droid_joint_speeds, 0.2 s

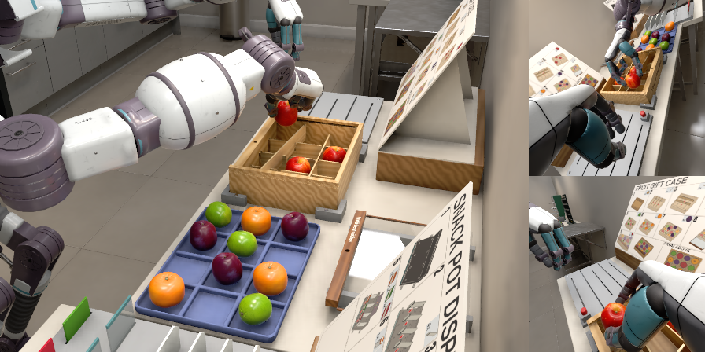R joints 119 17 -77 76 100 -53 24, 817 224 914, -39 44 -81, 75 66 -1, 26, tips 21 26 153, 22 89 154, 9 55 78. L joints 98 69 -41 96 96 -79 -22, 745 436 960, 0 0 -100, -71 71 0, 16, tips 22 -40 153, 34 -76 155, 9 -76 154. Torso joints 271. Base. Camera 1154 -966 1459, -27 82 -50, 95 31 -1

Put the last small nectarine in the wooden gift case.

[-0.08, -0.01, -0.08, -0.01, -0.01, 0.11, -0.06, 0.91, 0.000, 0.000, 0.000, 0.000, 0.000, 0.000, 0.000, 0.000, 0.000, 0.00, 0.01, 0.00, 0.01, 0.00, 0.00, 0.00, 0.87, 0.000, 0.000, 0.000, 0.000, 0.000, 0.000, 0.000, 0.000, 0.000, 0.000, 0.000, 0.000, 0.00]
